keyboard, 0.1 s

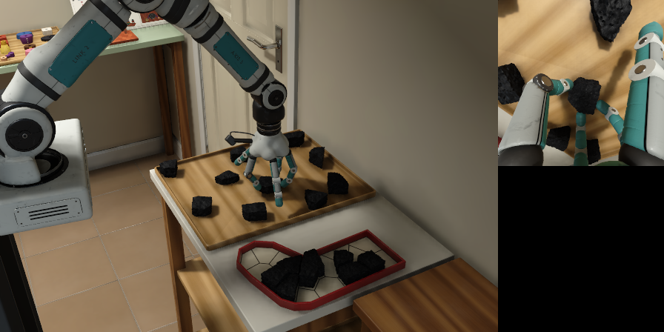R 30 814 1246, 0 100 0, 88 0 47, 53, tips 0 -34 147, 110 -36 132, 20 29 147, -21 28 147, -108 -35 133. Base. Camera 849, -2 52 85, 100 3 0

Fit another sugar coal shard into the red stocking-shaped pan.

> d2 r10 s3 e1 x15 index 2 -1 -2
